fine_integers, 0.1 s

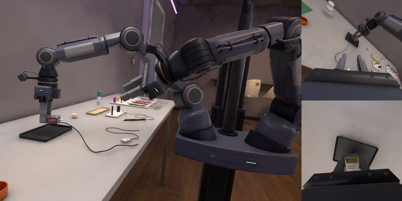R 326 -707 61, 9 1 -100, -92 -39 -9, 39. L 393 -370 206, -16 -85 -51, -81 -19 56, 34. Camera 942 -173 281, -96 -21 -16, -23 97 9
32633,-70679,6149,-25688,17003,-1006,3932,39348,-36962,20559,18470,-10671,4053,3378

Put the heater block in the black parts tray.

32058,-72304,5048,-25523,18142,-16,0,39330,-36989,20547,18467,-10680,4039,3378
